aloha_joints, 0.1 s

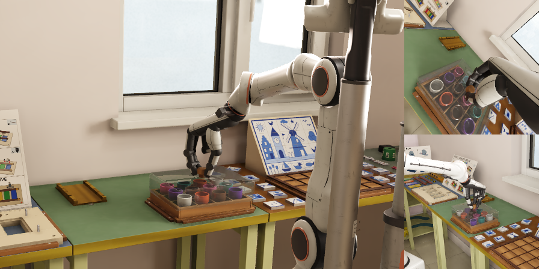R joints 27 -8 114 14 48 -57, 553 -156 891, 3 0 -100, 100 3 3, 17, tips 21 48 176, 33 87 178, 8 86 178, -14 61 79, -31 60 72. Torso joints 281. Base. Camera -564 1143 1382, 64 -74 -22, -75 -66 4
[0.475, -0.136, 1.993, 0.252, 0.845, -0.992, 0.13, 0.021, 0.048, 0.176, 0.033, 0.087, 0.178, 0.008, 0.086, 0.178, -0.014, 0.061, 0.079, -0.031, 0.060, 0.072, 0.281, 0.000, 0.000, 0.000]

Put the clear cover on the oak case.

[0.476, -0.135, 2.004, 0.263, 0.831, -0.997, 0.02, 0.025, 0.081, 0.164, 0.031, 0.071, 0.172, 0.008, 0.071, 0.171, -0.015, 0.062, 0.079, -0.031, 0.060, 0.072, 0.281, 0.000, 0.000, 0.000]
